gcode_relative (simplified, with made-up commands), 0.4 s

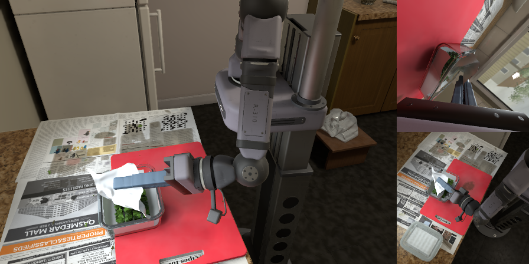R 416 342 87, 96 -18 -23, 29 48 83, 2. Camera 303 845 570, -8 -81 -58, -99 11 0

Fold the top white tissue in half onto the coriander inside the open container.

G91 G1 X-5.6 Y11.8 Z-10.6 A11.8 B0.4 C-3.8 S3.9
